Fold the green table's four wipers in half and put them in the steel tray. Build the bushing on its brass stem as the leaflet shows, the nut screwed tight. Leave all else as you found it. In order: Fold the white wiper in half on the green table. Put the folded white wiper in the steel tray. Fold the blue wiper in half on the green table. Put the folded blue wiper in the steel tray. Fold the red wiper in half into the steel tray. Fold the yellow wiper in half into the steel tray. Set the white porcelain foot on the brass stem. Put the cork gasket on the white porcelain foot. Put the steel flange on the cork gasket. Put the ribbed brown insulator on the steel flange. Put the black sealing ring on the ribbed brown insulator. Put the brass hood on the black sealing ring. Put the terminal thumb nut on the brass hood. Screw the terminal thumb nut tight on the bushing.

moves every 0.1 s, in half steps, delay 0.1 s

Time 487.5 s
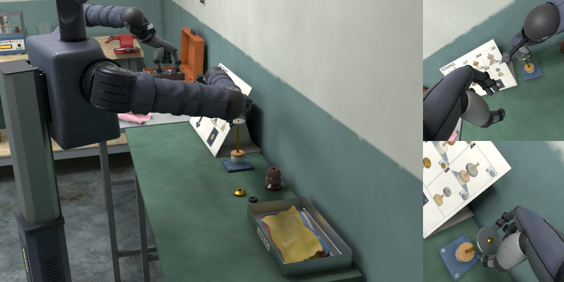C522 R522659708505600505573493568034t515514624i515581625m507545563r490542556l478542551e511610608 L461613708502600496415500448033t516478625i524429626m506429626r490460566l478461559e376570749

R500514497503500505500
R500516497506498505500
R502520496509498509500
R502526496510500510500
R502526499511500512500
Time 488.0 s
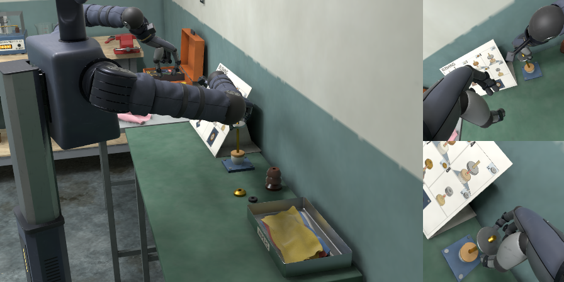C522 R522663708500600510572493569034t515514624i515581625m507545563r490542556l478542551e511613605 L461613708502600496415500448033t516478625i524429626m506429626r490460566l478461559e376570749

R500520497513498511500
R499522496511498509500
R500524497511500509500
R500524497510500510500
R500522497511498512500
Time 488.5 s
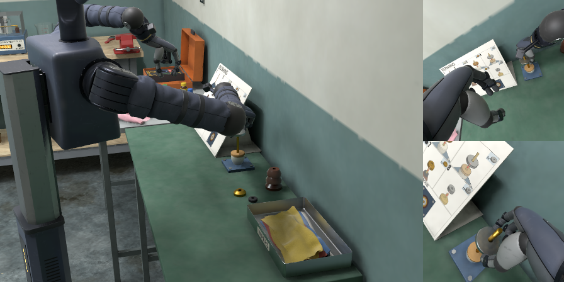C522 R522670708491598520573493568034t515514624i515581625m507545563r490542556l478542551e511619600 L461613708502600496415500448033t516478625i524429626m506429626r490460566l478461559e376570749

R500518497514498512500
R502516496514498512500e500512480
R500516497511500509500
R500518497507500507500
R499522498505500504500
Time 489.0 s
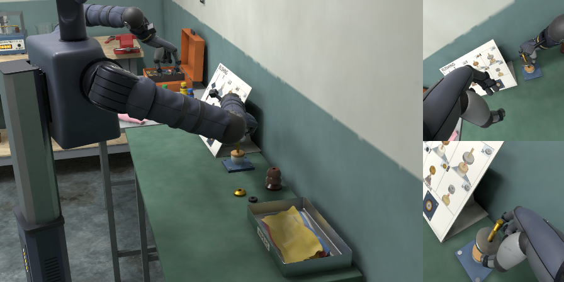C522 R522675708481593530572493569034t515514624i515581625m507545563r490542556l478542551e511623596 L461613708502600496415500448033t516478625i524429626m506429626r490460566l478461559e376570749

R500524500
R499526498501500502500
R499526498
R499522498
R498520501
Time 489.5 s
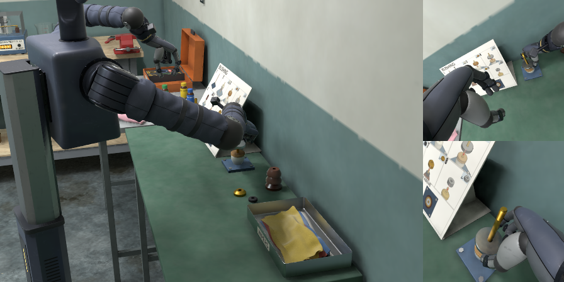C522 R522682708478592532573493568034t515514624i515581625m507545563r490542556l478542551e509627595 L461613708502600496415500448033t516478625i524429626m506429626r490460566l478461559e376570749

R498516501
R499510498
R499504498
hold
hold
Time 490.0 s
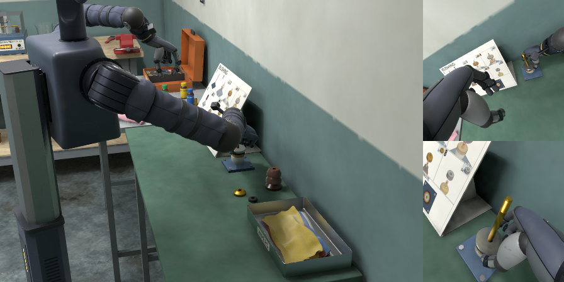C522 R522685708478592532573493568034t515514624i515581625m507545563r490542556l478542551e507629596 L461613708502600496415500448033t516478625i524429626m506429626r490460566l478461559e376570749

hold
R500500500
R500502500
R498504501
R498504501
R498504501
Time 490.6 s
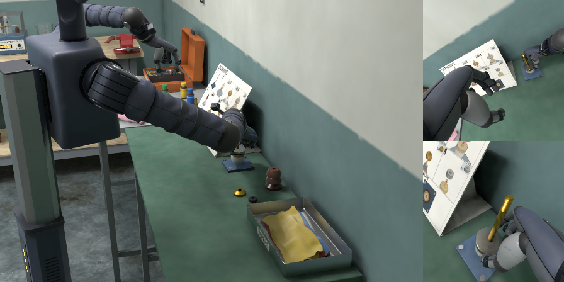C522 R522686708478592532573493568034t515514624i515581625m507545563r490542556l478542551e507629596 L461613708502600496415500448033t516478625i524429626m506429626r490460566l478461559e376570749

R498506501
hold
hold
R500500500
hold
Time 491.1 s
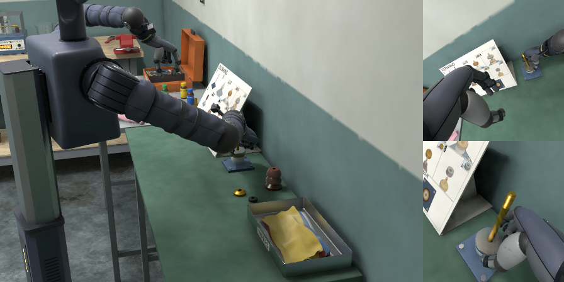C522 R522687708478592532573493568034t514514624i514581625m507545563r490542556l478542551e507630597 L461613708502600496415500448033t516478625i524429626m506429626r490460566l478461559e376570749

hold
hold
hold
R498500501
hold
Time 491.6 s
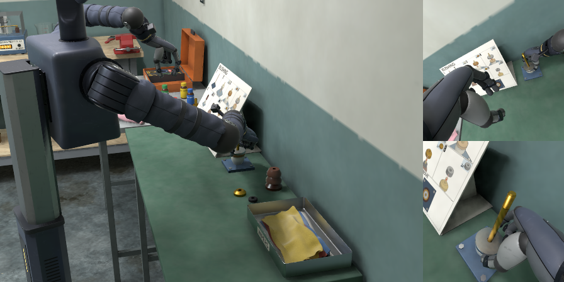C522 R522688708478592532573493568034t514514624i514581625m507545563r490542556l478542551e507630597 L461613708502600496415500448033t516478625i524429626m506429626r490460566l478461559e376570749

hold
R498502501t501510499i501490500r500501500
Rt500503500i500497500r500501500
Rt500499500i500501500r500499500
Rt500498500i500502500r500499500
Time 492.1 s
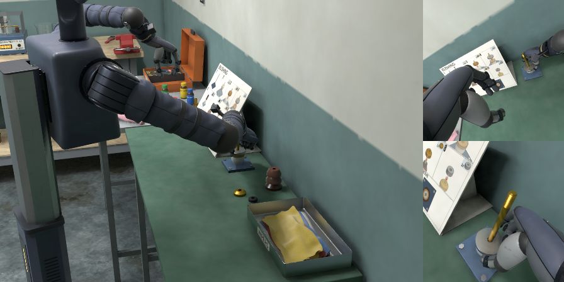C522 R522688708478592532573493568034t514514624i514581625m507545563r490543556l478542551e506630597 L461613708502600496415500448033t516478625i524429626m506429626r490460566l478461559e376570749

R500500500t500497500i500503500
Rt500496500i500504500
Rt501492500i501506500m500499505r500500503l500499504
Rt501494500i501504500m500499506r500499503l500499503
Rm500500506r500499507l501498506
Rm500500506l500499503
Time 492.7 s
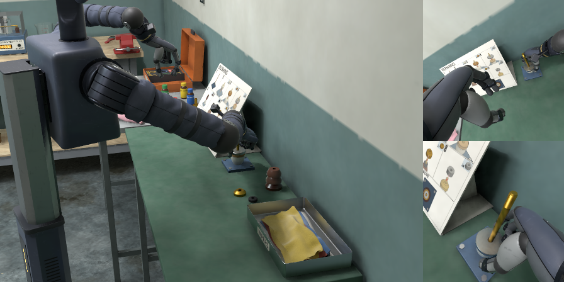C522 R522688708478592532573493568046t515505624i515589625m507544568r490541559l478541554e506630597 L461613708502600496415500448033t516478625i524429626m506429626r490460566l478461559e376570749

Rm500500505l500500503
Rm500499504r500499503l500500502
Rr500500502
Rr500500502
Rl501500501
Rr500500501
R502492496
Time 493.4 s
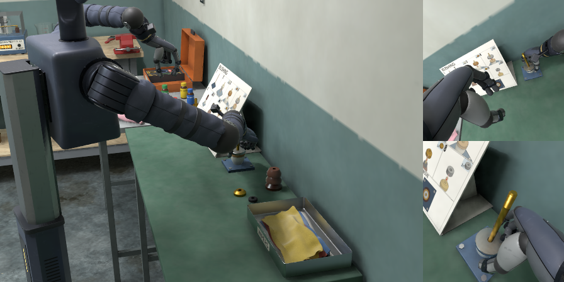C522 R522688708478592532573493568046t515505624i515589625m507543574r490540566l478540559e506630597 L461613708502600496415500448033t516478625i524429626m506429626r490460566l478461559e376570749

R505484494m500500501l500499501
R510476490498498501500
R513472483e520476486
R515468480497502500500
R514468475497504500500
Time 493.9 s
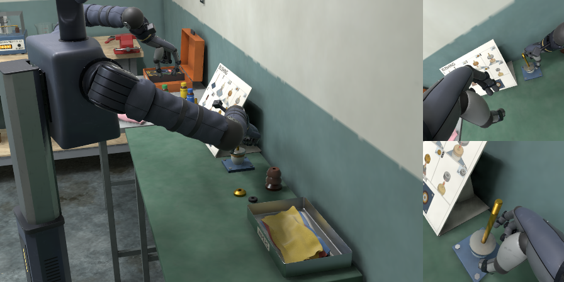C522 R524683705478592531572494569046t515505624i515589625m507543575r490540566l478539560e509627594 L461613708502600496415500448033t516478625i524429626m506429626r490460566l478461559e376570749

R516468471496506501500
R516472467496508501500
R514476468496508501500
R512480469496508501500
R510484476497508502500
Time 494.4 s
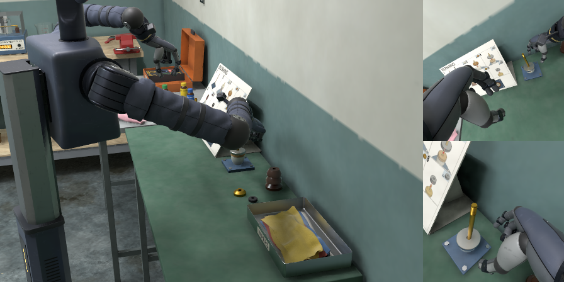C522 R528675697480594529577496564046t515505624i515589625m507543575r490540566l478539560e513623587 L461613708502600496415500448033t516478625i524429626m506429626r490460566l478461559e376570749

R507490483498508501500
R503494490497504500500
hold
hold
hold
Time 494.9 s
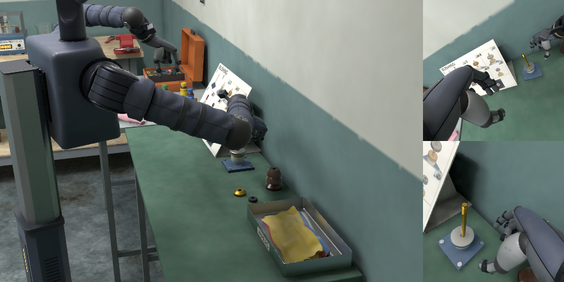C522 R530673694481594528579498561046t515505624i515589625m507543575r490540566l478539560e514622584 L461613708502600496415500448033t516478625i524429626m506429626r490460566l478461559e376570749

R503500490500502500500t500502500i500498500
R510500480t500506500i500493500m500500499r500500499l501501499
R517500468497504500500t500501500i500498500m499500500r501500500l501500500
R519500462496506501500t500501500r500500501
R523500457494508499500t500499500r500500501e508488467
R528500453496508498500e509486464
